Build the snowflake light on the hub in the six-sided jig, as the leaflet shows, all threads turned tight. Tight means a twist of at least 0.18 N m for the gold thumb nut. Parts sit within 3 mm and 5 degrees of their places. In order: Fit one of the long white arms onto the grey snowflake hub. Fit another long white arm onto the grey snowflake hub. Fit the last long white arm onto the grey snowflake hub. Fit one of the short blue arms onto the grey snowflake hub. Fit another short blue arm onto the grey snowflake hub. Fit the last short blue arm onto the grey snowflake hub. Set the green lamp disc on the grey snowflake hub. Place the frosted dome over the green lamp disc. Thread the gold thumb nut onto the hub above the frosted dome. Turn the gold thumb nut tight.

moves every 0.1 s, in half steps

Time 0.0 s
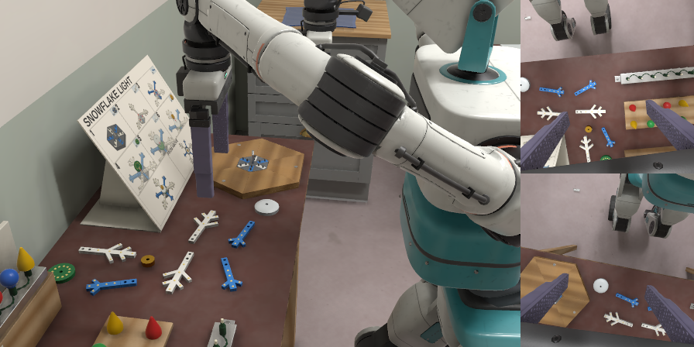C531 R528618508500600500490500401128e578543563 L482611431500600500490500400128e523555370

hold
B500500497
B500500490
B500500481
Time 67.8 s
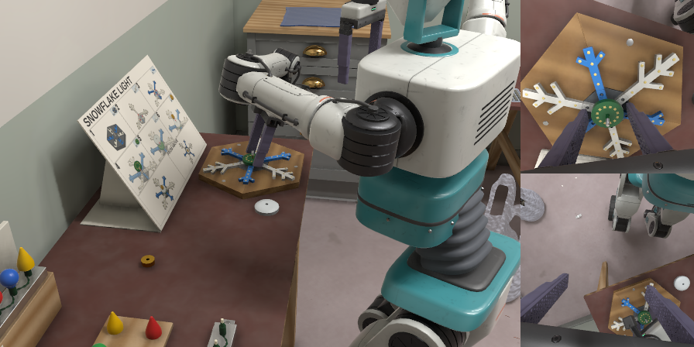C531 R559619563500600500437500422128e631543582 L494676559471596492527500404064e492596494

L500470500500498500500
L500448496503490499516
L504426483506480494500
L509428460510470492500
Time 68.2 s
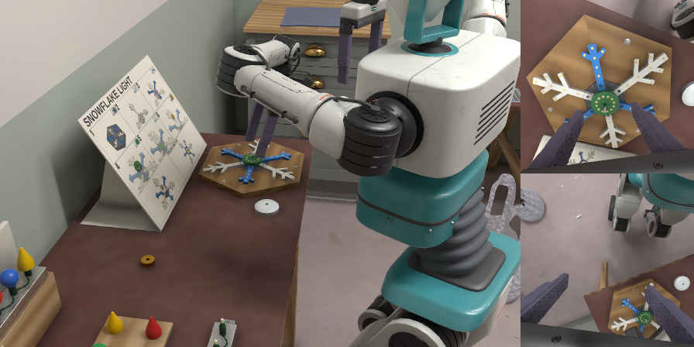C531 R559619563500600500437500422128e631543582 L495665558474596492534502406080e490590492

L514460426511460490500
L518496402510454488500e436486418
L518524395512450484500e435502408
L520540394511450483500
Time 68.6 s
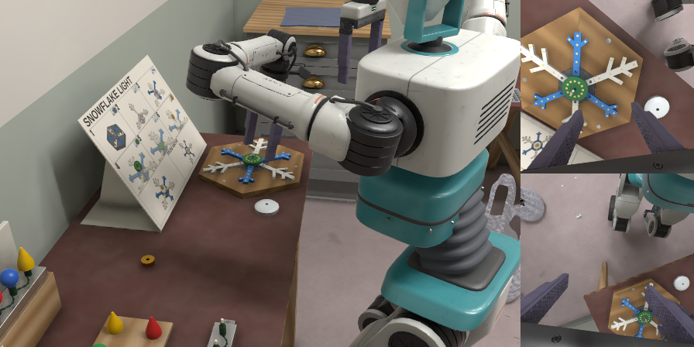C531 R559618563500600500437500422128e631543582 L498662539484599496563507423080e476586475

L520548394509452482500
L520546401507458481500
L517542414505466484500
L512538437502478489500
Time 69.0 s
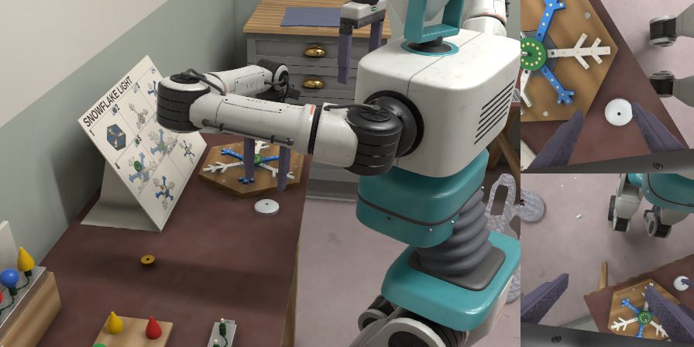C531 R559619563500600500437500422128e631543582 L502671518497600500585503447080e467592454

L508532462500488493500
L505522482
L503510492
L501502498500500500500
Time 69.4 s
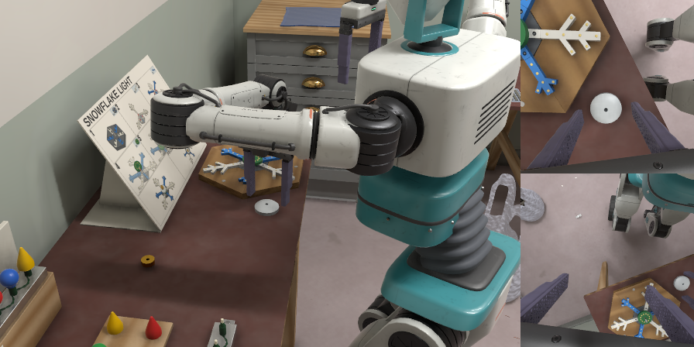C531 R559619563500600500437500422128e631543582 L504676512500600500588500452080e466595448

hold
hold
L497514501
L496526502
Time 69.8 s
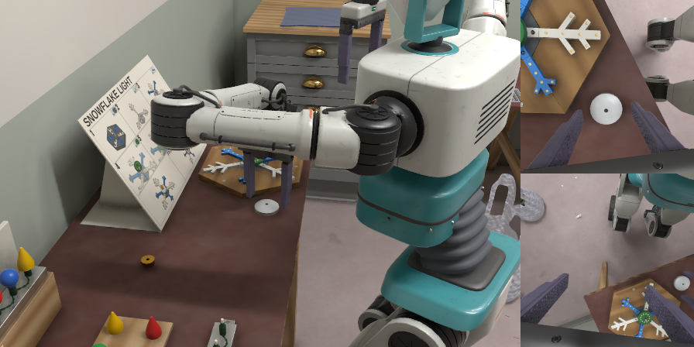C531 R559619563500600500437500422128e631543582 L503678512500600500588500452080e466596448

L496530502
L498526499
L500516500
L502506501500500500460
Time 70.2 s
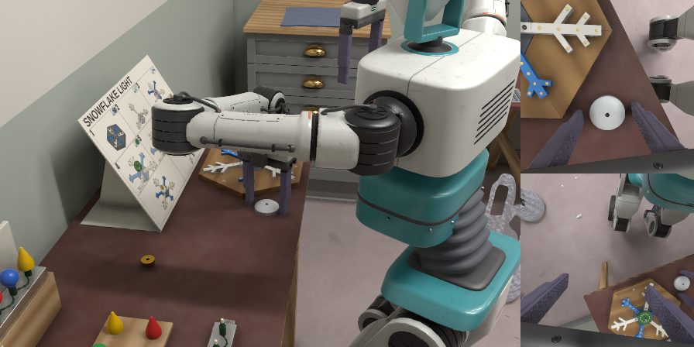C531 R559618563500600500437500422128e631543582 L503683512500600500588500452080e466599449

L500502500500500500460
L500500500500500500460
L500500500
L500500500500500500460
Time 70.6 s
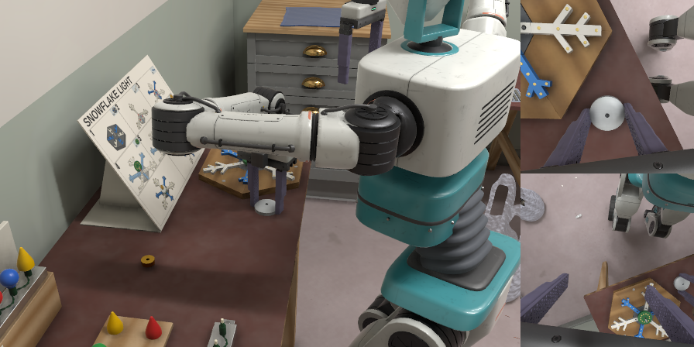C531 R559618563500600500437500422128e631543582 L503683512500600500588500452056e466599449

L500500500500500500490
L500496500500500500490
L500480500500498500490
L499458502500494500500
L499436509500480500500e502460501
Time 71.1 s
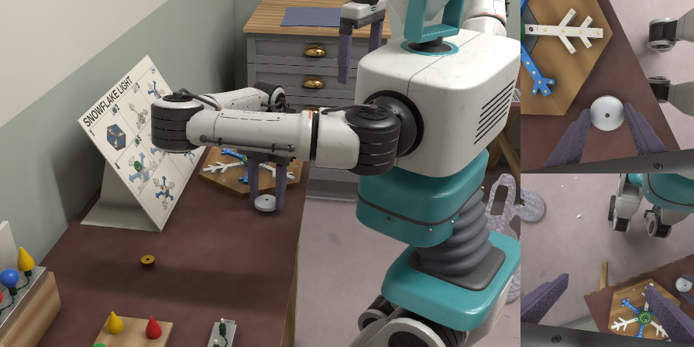C531 R559619563500600500437500422128e631543582 L503678513500600500589500454056e466597449

L496422521500466500500
L491426551500454500500
L485444578498446499500
L481472597498440499500
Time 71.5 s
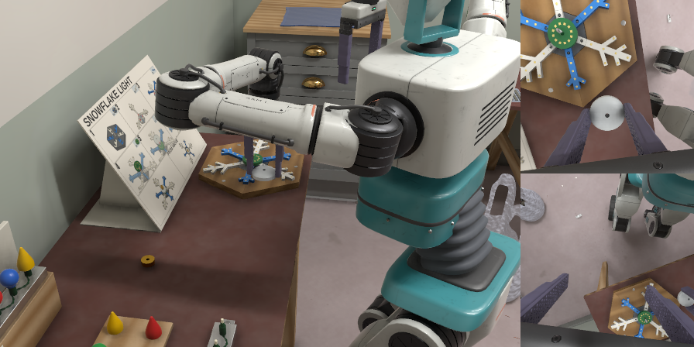C531 R559618563500600500437500422128e631543582 L501663523501600500599499486056e468589456

L480496606500438500500
L479508607502440501500
L479512607502444504500
L480514594502454504500
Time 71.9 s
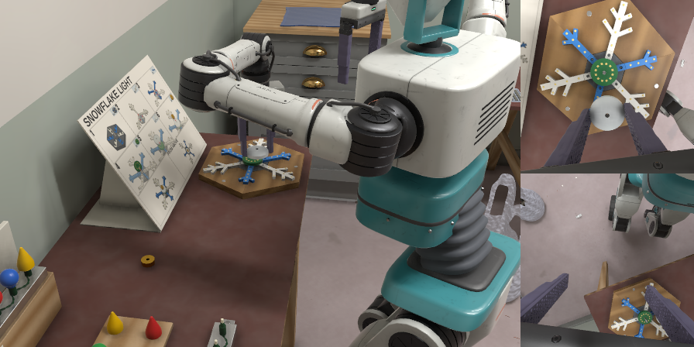C531 R559618563500600500437500422128e631543582 L497663544501600499596499526056e476590475

L484516577503466502500
L488516552503480502500
L493518529502492501500
L494512513
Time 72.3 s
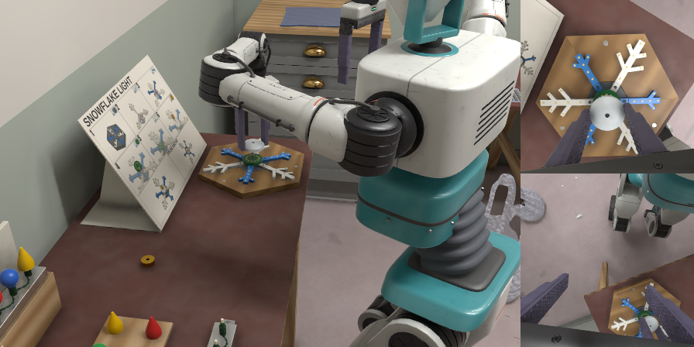C531 R559619563500600500437500422128e631543582 L494666558500600500588500547056e483593485

hold
hold
L500500500
L500502500
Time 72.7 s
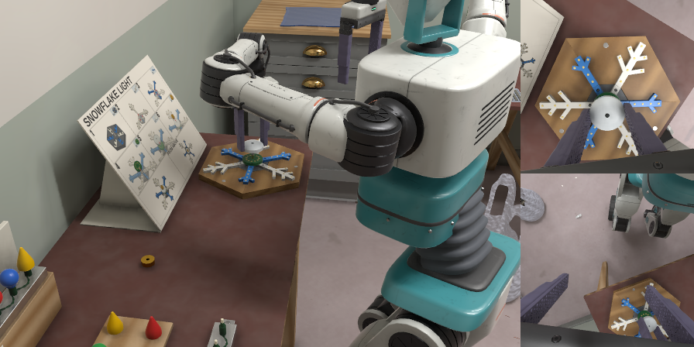C531 R559619563500600500437500422128e631543582 L494667559500600500588500547056e483593485

L500506500
L500508500
L500510500
L501512498
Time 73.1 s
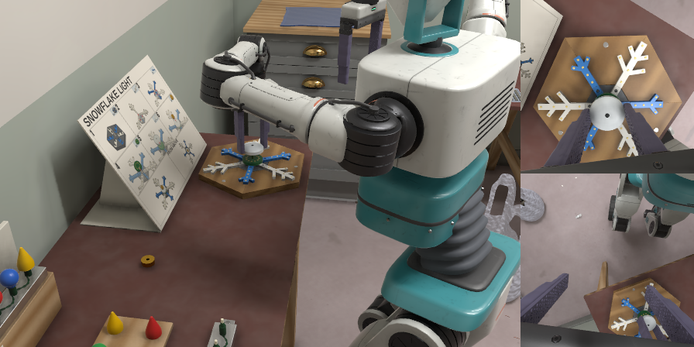C531 R559619563500600500437500422128e631543582 L494669559500600500588500547056e483594485

L501512498
L500512500
L500512500
L500510500
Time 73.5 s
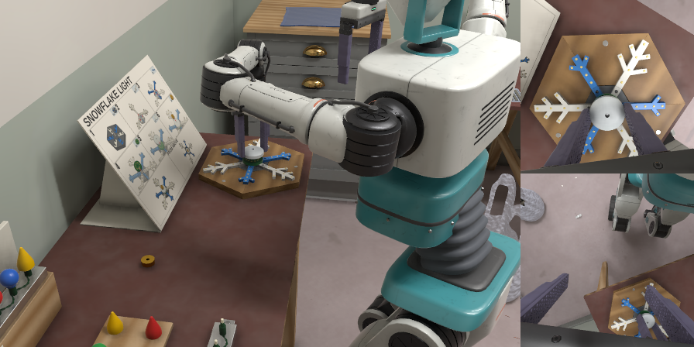C531 R559619563500600500437500422128e631543582 L494671559500600500588500547056e483595485

L500510500
L500510500
L500514500
L500518500
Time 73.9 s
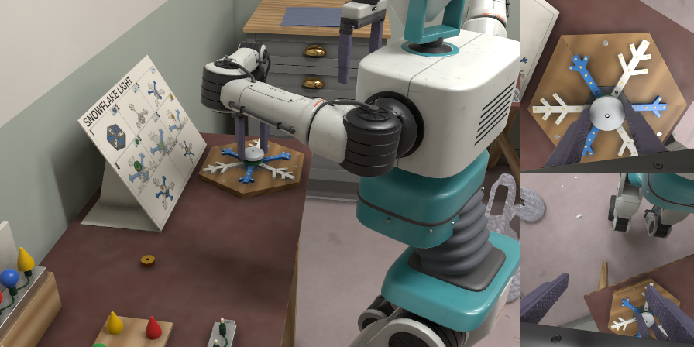C531 R559618563500600500437500422128e631543582 L494672559500600500588500547056e483596485

L500496500
hold
L500492500
hold
